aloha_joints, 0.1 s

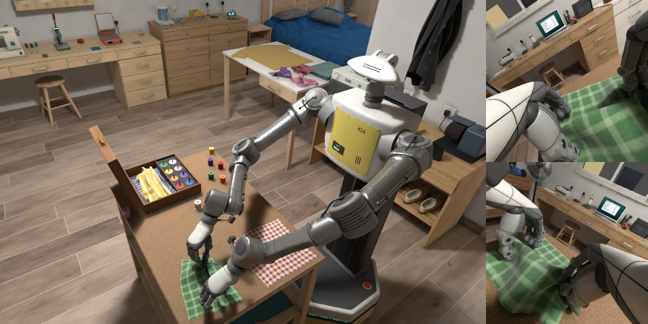R joints 51 25 -54 77 34 -53 52, 775 -40 42, 0 21 -98, 98 20 5, 0, tips 19 52 130, 25 68 135, 6 55 138, -11 55 131. L joints 86 30 -122 73 46 -31 110, 802 97 25, 1 -10 -99, -100 -7 0, 56, tips 13 -14 134, 25 -87 135, 6 -87 135, -11 -88 131. Torso joints 724. Base. Camera 1079 657 1054, -45 -67 -59, -84 54 2
[1.493, 0.530, -2.127, 1.282, 0.798, -0.538, 1.914, 0.54, 0.013, -0.014, 0.134, 0.025, -0.087, 0.135, 0.006, -0.087, 0.135, -0.011, -0.088, 0.131, 0.891, 0.434, -0.951, 1.342, 0.593, -0.932, 0.899, 0.00, 0.019, 0.052, 0.130, 0.025, 0.068, 0.135, 0.006, 0.055, 0.138, -0.011, 0.055, 0.131, 0.724, 0.000, 0.000, 0.000]

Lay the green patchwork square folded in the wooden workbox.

[1.494, 0.530, -2.129, 1.278, 0.800, -0.530, 1.905, 0.52, 0.013, -0.016, 0.134, 0.025, -0.085, 0.135, 0.006, -0.085, 0.135, -0.011, -0.086, 0.131, 0.891, 0.434, -0.951, 1.342, 0.594, -0.932, 0.899, 0.00, 0.018, 0.055, 0.129, 0.024, 0.060, 0.132, 0.006, 0.046, 0.133, -0.011, 0.055, 0.131, 0.724, 0.000, 0.000, 0.000]
